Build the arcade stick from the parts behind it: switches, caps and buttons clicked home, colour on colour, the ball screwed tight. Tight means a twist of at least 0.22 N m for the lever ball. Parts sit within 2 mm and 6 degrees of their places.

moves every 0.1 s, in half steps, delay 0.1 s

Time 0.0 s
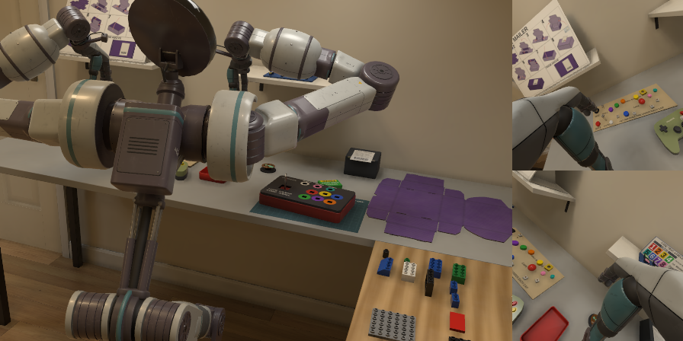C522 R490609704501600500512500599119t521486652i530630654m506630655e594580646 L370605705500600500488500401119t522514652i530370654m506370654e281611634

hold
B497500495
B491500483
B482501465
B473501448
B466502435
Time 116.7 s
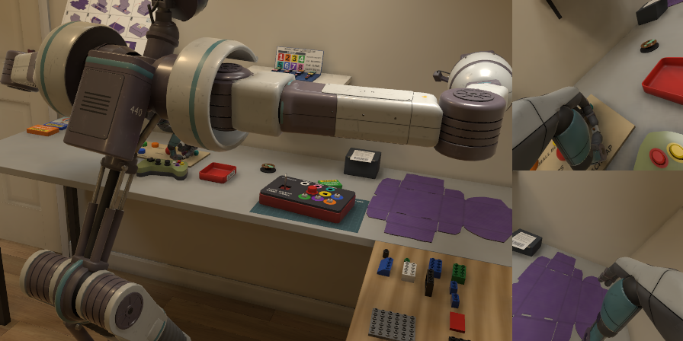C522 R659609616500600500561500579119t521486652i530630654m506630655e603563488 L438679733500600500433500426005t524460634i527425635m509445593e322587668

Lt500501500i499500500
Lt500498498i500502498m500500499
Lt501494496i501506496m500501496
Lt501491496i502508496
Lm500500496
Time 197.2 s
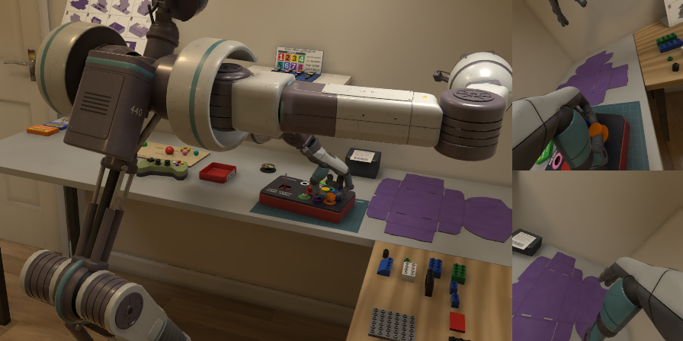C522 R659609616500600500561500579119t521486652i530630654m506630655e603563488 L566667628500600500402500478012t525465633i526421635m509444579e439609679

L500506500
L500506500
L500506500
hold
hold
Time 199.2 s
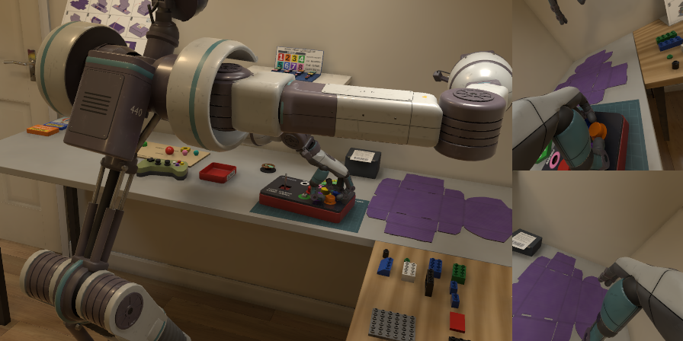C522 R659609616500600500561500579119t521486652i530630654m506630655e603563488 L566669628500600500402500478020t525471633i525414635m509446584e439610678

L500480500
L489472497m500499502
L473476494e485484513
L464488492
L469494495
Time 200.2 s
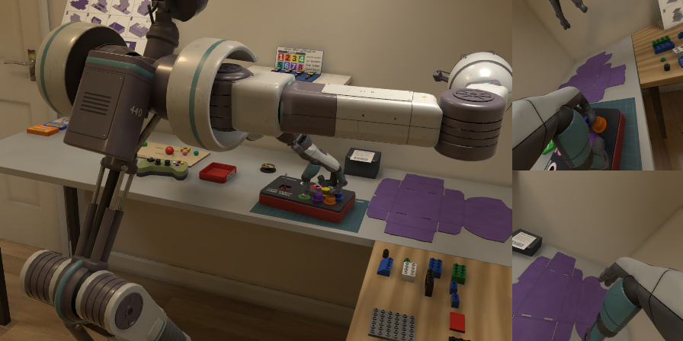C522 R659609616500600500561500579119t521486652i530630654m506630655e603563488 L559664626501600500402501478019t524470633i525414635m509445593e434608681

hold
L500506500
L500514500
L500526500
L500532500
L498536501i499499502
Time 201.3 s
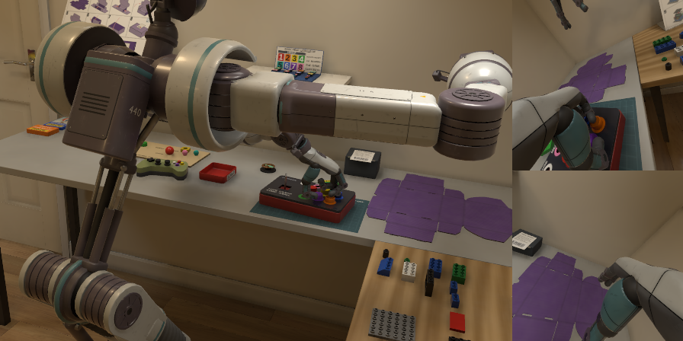C522 R658609615500600500561500579119t521486652i530630654m506630655e603563488 L560667627504600500402504478018t524469633i526416631m509445593e433611680

Li498494509
L496528499t500502500i498491509
L496518499i498490509
L494496502i497489509e510480505
L491466505500498508500e508464512
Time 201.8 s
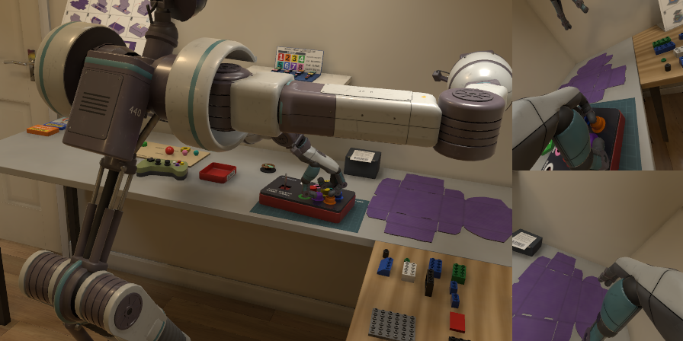C522 R658609615500600500561500579119t521486652i530630654m506630655e603563488 L559665626503600500402503478020t524471633i526415635m509445593e433611680

L476446522i498490505e488456521
L452438542501496504500i500499499e456458528
L429452560501494502500i501505495e425466534
L413472571500492500500i502506495e403476532
L409490577498492501500i501504496e391484526
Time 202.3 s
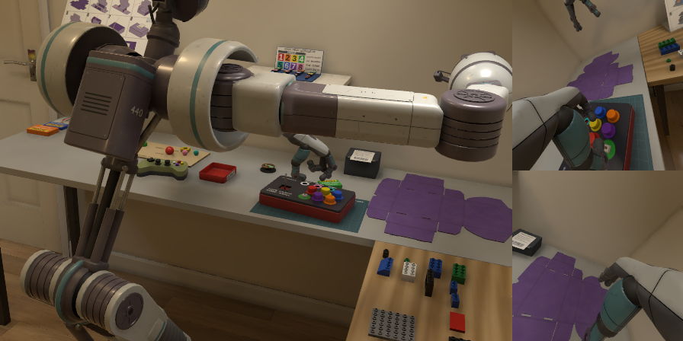C522 R659609616500600500561500579119t521486652i530630654m506630655e603563488 L551655633501600500403501476025t524472633i524408639m509445593e425603686

L409496577499492503500e387484521
L411500576499492503500e389484514
L410500574501492502500i500501500e388484510
L409500577500492500500e386482504
L408500575500492500500e387480500
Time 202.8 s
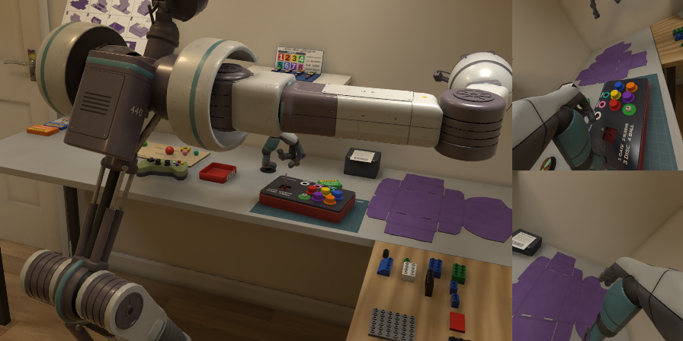C522 R659609616500600500561500579119t521486652i530630654m506630655e603563488 L526653654500600500405500468022t524471633i525412635m509445593e397599691

L409502577500492500500e389480493
L411502576501492502500e394478489
L411500576499492503500e395476485
L410500574498492501500e395476480
L409500577500492500500e398476475
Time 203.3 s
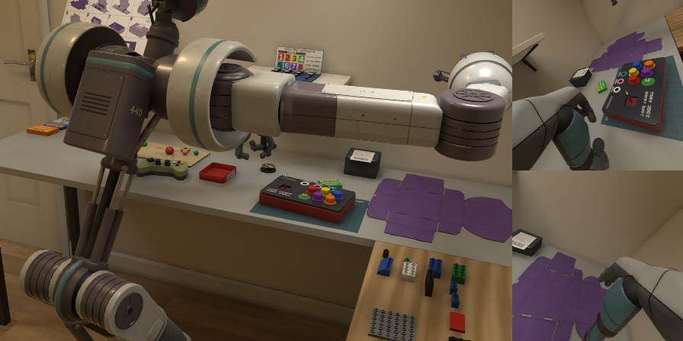C522 R659609616500600500561500579119t521486652i530630654m506630655e603563488 L503653673500600500408500462022t524471633i525413635m509445593e369594689

L409500577500494500500e403474472
L409500577500494500500e408474468
L409502577500492500500e411474465
L410502574500492500500e420474464
L411500576500492500500
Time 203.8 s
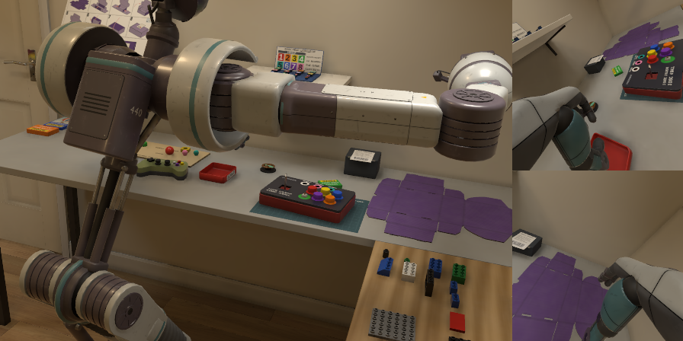C522 R659609616500600500561500579119t521486652i530630654m506630655e603563488 L481653693501600500410501456022t524471633i525413635m509445593e345588682

L409500577499492503500
L409500577498492501500
L409500577500492500500
L408502575500492500500e444478463
L408500575500492500500e452474467
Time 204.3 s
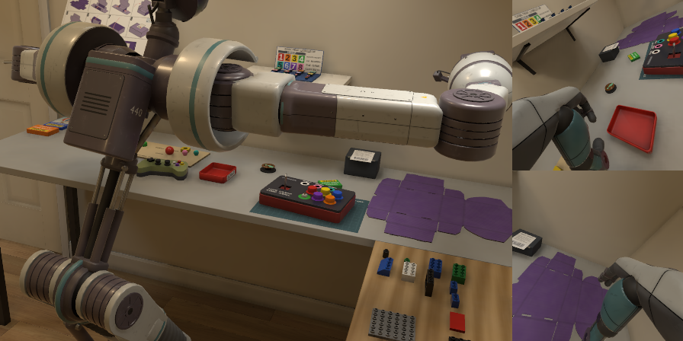C522 R659609616500600500561500579119t521486652i530630654m506630655e603563488 L458653712500600500413500450022t524471633i525413635m509445593e327582673

L411498576500492500500
L410500574500492500500
L411500576501492502500
L408502575501492502500
L408502575500492500500
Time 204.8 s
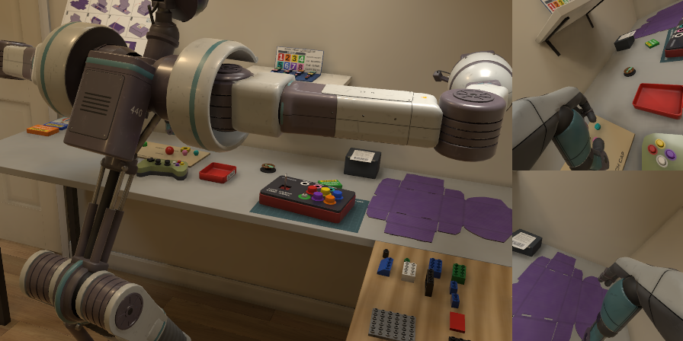C522 R659609616500600500561500579119t521486652i530630654m506630655e603563488 L436653731500600500417500445022t524471633i525413635m509445593e316578665

L411498576500492500500e479488481
L411498576500492500500e483486484
L411500576502492499500e488490489
L408502575502492499500e491496492
L408504575501492502500
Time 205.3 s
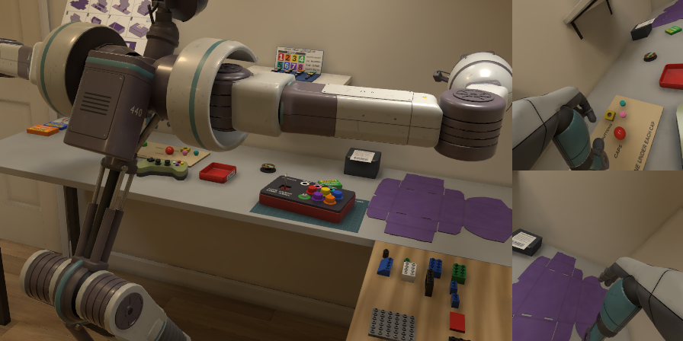C522 R659609616500600500561500579119t521486652i530630654m506630655e603563488 L413653750501600500421500439022t524471633i525413635m509445593e311575661

L410510574501492502500
L419530569500492500500
L431554559500492500500
L449572543
L469574529503494501500
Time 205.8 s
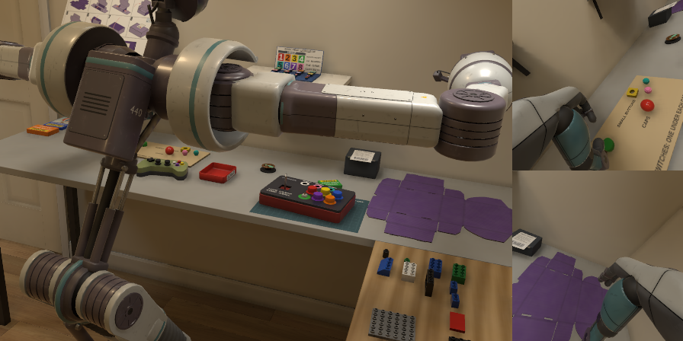C522 R659609616500600500561500579119t521486652i530630654m506630655e603563488 L393661767501600499425500434022t524471633i525413635m509445593e312577661

L487562512e511512509
L495542504
L499520503
L499510498
L502504499
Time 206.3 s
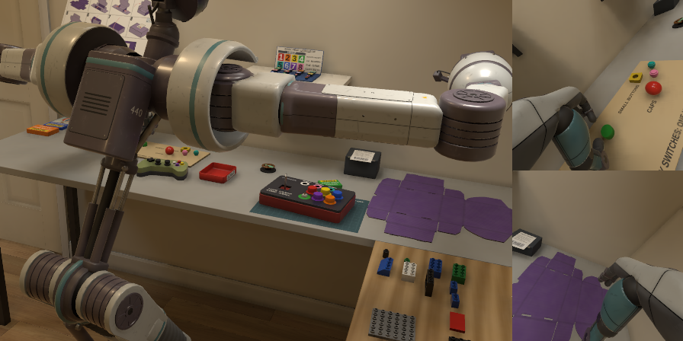C522 R659609616500600500561500579119t521486652i530630654m506630655e603563488 L390672769500600500426500433022t524471633i525413635m509445593e315581663

hold
hold
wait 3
L506510494
L511520488
L512530486
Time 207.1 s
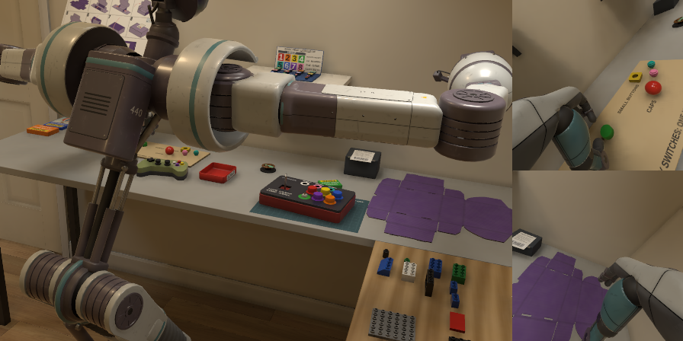C522 R659609616500600500561500579119t521486652i530630654m506630655e603563488 L390673769500600500426500433022t524471633i525413635m509445593e315581663

L510530491
L505526494
L501518497
hold
L500502500
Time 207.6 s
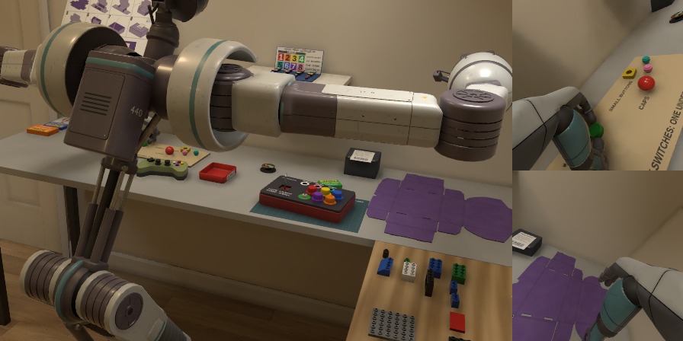C522 R659609616500600500561500579119t521486652i530630654m506630655e603563488 L392679767500600500426500433022t524471633i525413635m509445593e315583663

L500502500
hold
Li500499500
Lt500497500i500503501
Lt500495500i500504501
Li501504501
Lt500497500i501505500
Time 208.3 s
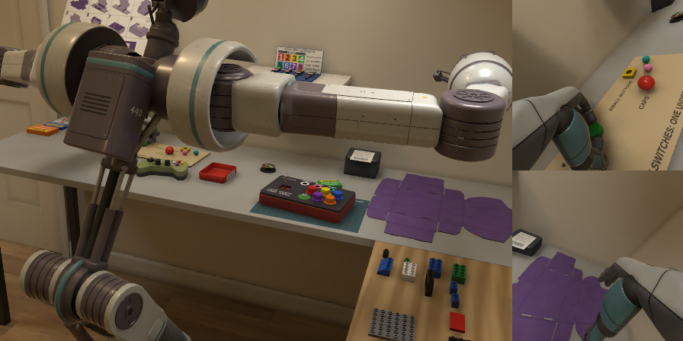C522 R659609616500600500561500579119t521486652i530630654m506630655e603563488 L393679767500600500426500433017t524468633i525416635m509445593e315583663

Lt500498500i501505500
Lt500498500i500505500
Lt500501499i500501499
Lt501496498i501505498m500500497
Lt501491496i502508496m500501496
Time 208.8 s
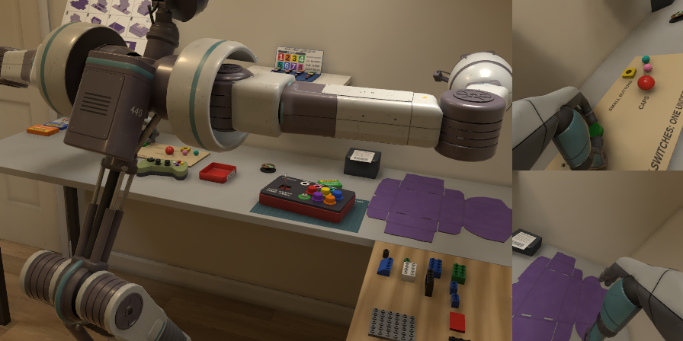C522 R659609616500600500561500579119t521486652i530630654m506630655e603563488 L392679767500600500426500433014t524467633i526420635m509445592e315583663

Li501509497
L500496500t500490497i501510497m500500496
L500488500t501490497m500500496
L500472500500502500500i502511496m500500496
L502452499500506500500m500500496
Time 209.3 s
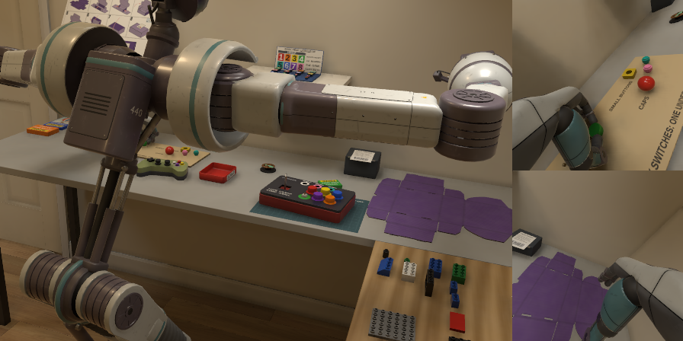C522 R659609616500600500561500579119t521486652i530630654m506630655e603563488 L392679767500600500426500433011t524465633i526421635m509446586e315583663

L508432493500512500500
L516414484500518500500m500500496
L531410473500524500500e490472495
L551416457498528501500
L572440442498530501500m500499498
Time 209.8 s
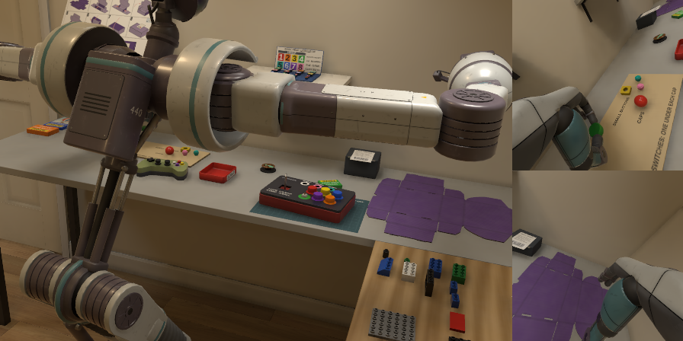C522 R659609616500600500561500579119t521486652i530630654m506630655e603563488 L397660763500600501417500444011t524465633i526421635m509446580e312578661

L583466430498530501500
L587488424497530499500
L592496425497530499500
L591502423498530501500e517506516
L591502423500530500500e521504519
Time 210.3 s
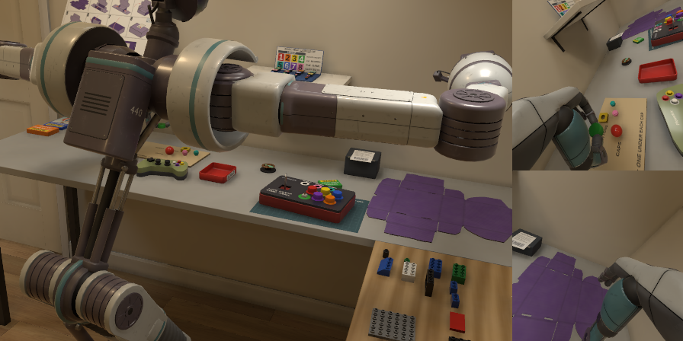C522 R659609616500600500561500579119t521486652i530630654m506630655e603563488 L417653745500600500406500467012t524465633i526421635m509445579e313577662

L590500426499530498500e526504523
L591502423497530499500
L592500425498530501500
L589500424500530500500
L592500425499530498500e541512531
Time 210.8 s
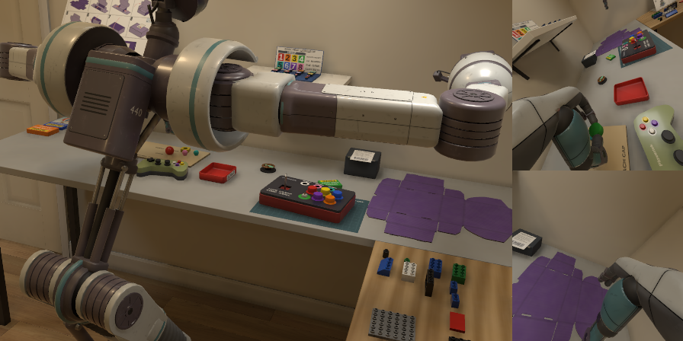C522 R659609616500600500561500579119t521486652i530630654m506630655e603563488 L440653726499600500400499492012t524465633i526421635m509445579e320579668

L591500423499530498500e546510534
L589500424498530501500e553512536
L589500424498530501500e558516536
L592500425500528500500e562516537
L591502423500528500500e568518537
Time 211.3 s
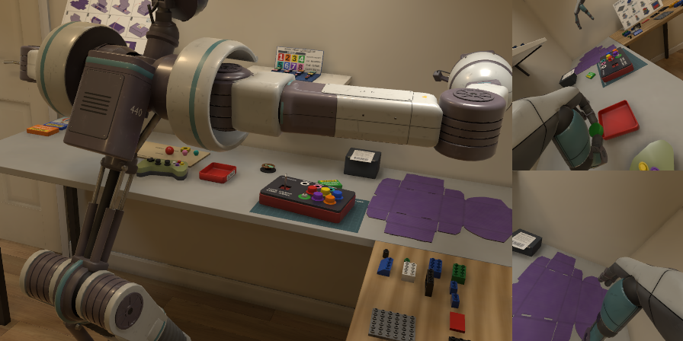C522 R659609616500600500561500579119t521486652i530630654m506630655e603563488 L462653707500600500402500518012t524465633i526421635m509445579e332582676

L590498426500530500500e572518536
L589498424497530499500e578516536
L589500424497530499500e584516534
L591500423500530500500e590516533
L591500423500530500500e596516531
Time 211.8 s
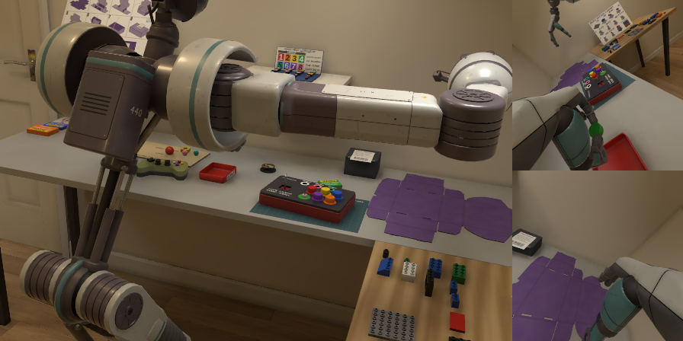C522 R659609616500600500561500579119t521486652i530630654m506630655e603563488 L482653690500600500408500540012t524465633i526421635m509445579e351586685

L591502423500530500500e599518528
L590500426500528500500e602516525
L589498424500528500500e605514520
L589500424499528498500e612514515
L591498423499530498500e614512510
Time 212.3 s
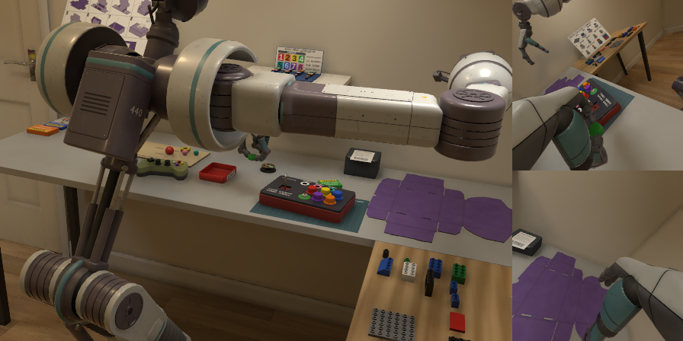C522 R659609616500600500561500579119t521486652i530630654m506630655e603563488 L507653669500600500423500563012t524465633i526421635m509445579e376590692

L589502424500530500500e617514505
L592498425500530500500e620510500
L589502424500528500500e622510493
L591500423500530500500e622510487
L587510424500530500500e619514479
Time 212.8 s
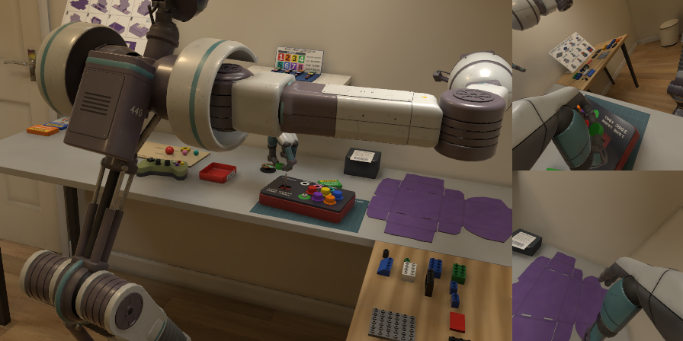C522 R659609616500600500561500579119t521486652i530630654m506630655e603563488 L530653650500600500441500581012t524465633i526421635m509445579e405593692

L584522428500528500500e615520472
L569536441500524500500e595524470
L550548459499518498500e569528472
L527550479501512497500
L510538491501506497500
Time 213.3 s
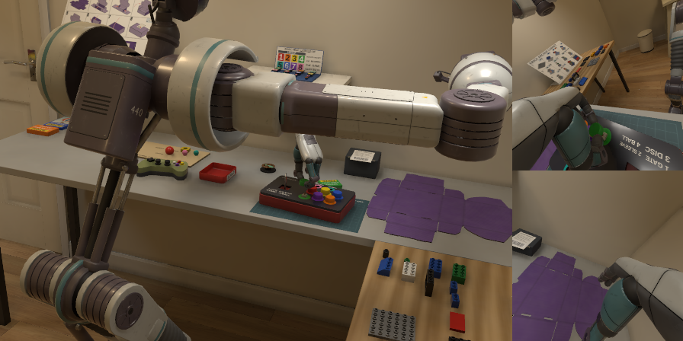C522 R659609616500600500561500579119t521486652i530630654m506630655e603563488 L547661635499600499460500591012t524465633i526421635m509445579e431598686

L501522497
L500510500500502500500
hold
L500500500500500500500
L500500500
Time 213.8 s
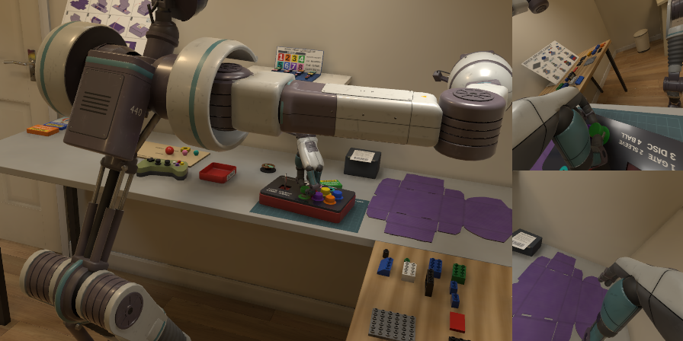C522 R659609616500600500561500579119t521486652i530630654m506630655e603563488 L547665634500600500462500592012t524465633i526421635m509445579e434601684

hold
hold
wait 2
L498502501
L498506501
L498510501
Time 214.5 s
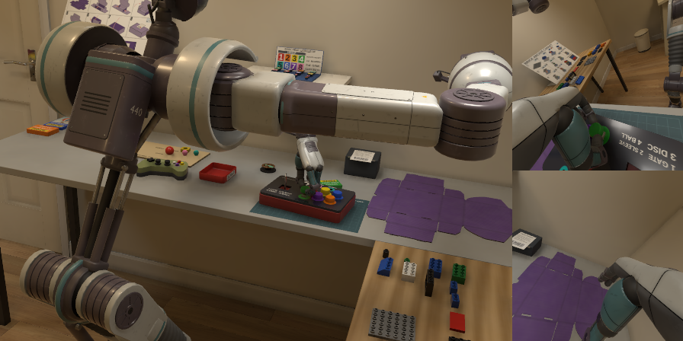C522 R659609616500600500561500579119t521486652i530630654m506630655e603563488 L547666634500600500462500592012t524465633i526421635m509445579e434601684

L499512503
L501510502
L500508500
L499506498
L500506500
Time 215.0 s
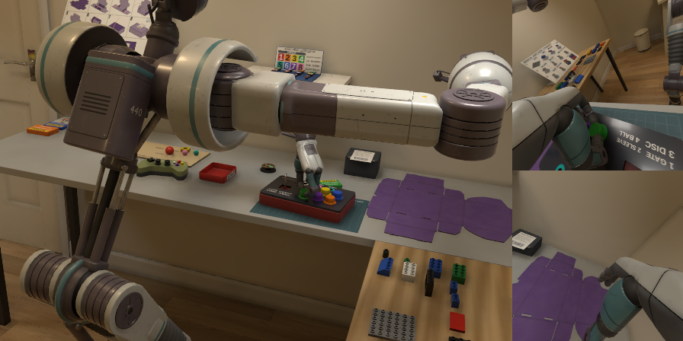C522 R659609616500600500561500579119t521486652i530630654m506630655e603563488 L547668635500600500461500592012t524465633i526421635m509445579e433602683

hold
hold
hold
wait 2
Lt500495499i501506498
Lt501500500i500501500
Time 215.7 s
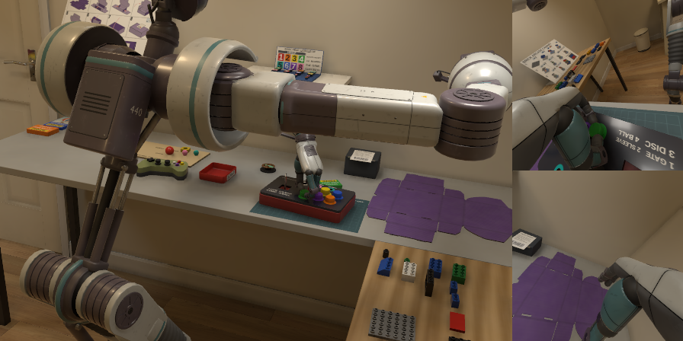C522 R659609616500600500561500579119t521486652i530630654m506630655e603563488 L547669635500600500462500592012t524465633i526421635m509445579e433603683

Lt500501500i500499500
hold
Lt500501499i500500499
Lt500502500i500499500
Lt500505500i500496500
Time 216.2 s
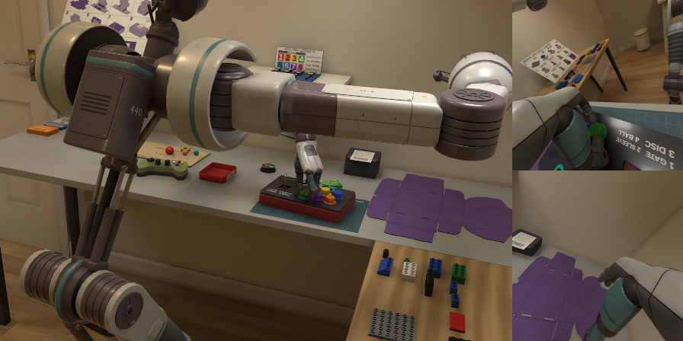C522 R659609616500600500561500579119t521486652i530630654m506630655e603563488 L547669635500600500462500592014t525467633i526419635m509445579e433603683

Lt500505500i500495499
Lt500502500m500501503
Li499498500m500500507
Lm500502509
Lm500501509
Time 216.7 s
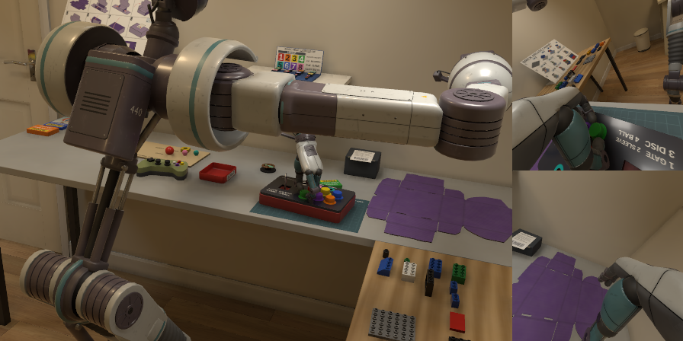C522 R659609616500600500561500579119t521486652i530630654m506630655e603563488 L547669635500600500462500592021t525471633i525414635m509446584e433603683

L500494500t500499500m500500507
L500482500
L496472508
L491474524e487484511
L487484533e483484512
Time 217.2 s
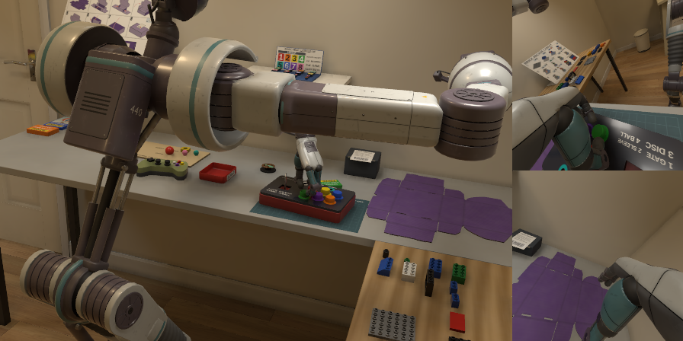C522 R659609616500600500561500579119t521486652i530630654m506630655e603563488 L547665635500600500462500592020t525470633i525413635m509446592e433602684

L489494531
L491500518
L496502508
hold
hold
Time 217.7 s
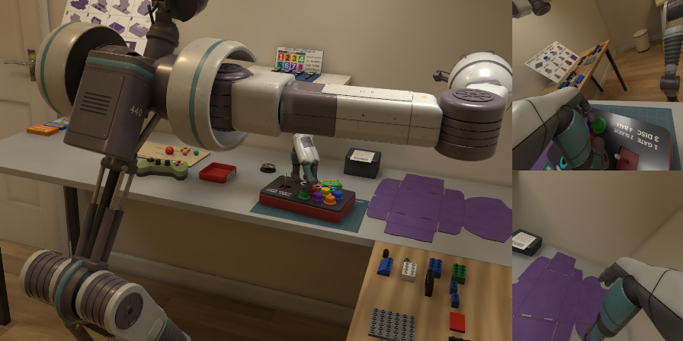C522 R659609616500600500561500579119t521486652i530630654m506630655e603563488 L545664641500600500461500592020t525470633i525413635m509446592e430600686

hold
hold
L500506500
L500514500
L500526500
L500532500
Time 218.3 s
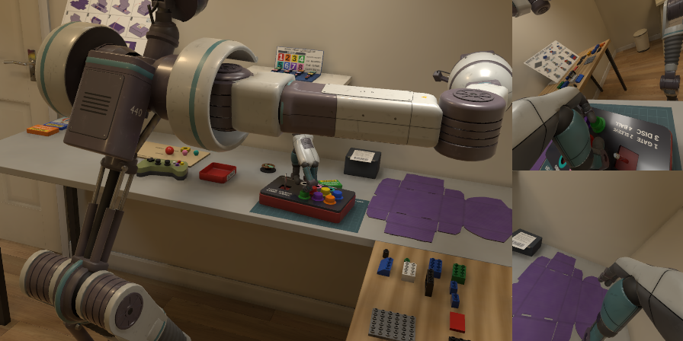C522 R659609616500600500561500579119t521486652i530630654m506630655e603563488 L545665641500600500462500592020t525470633i525414635m509446592e430600685

L501534502
L499534503
L497532505i499498505
Li499497506
Li499496507
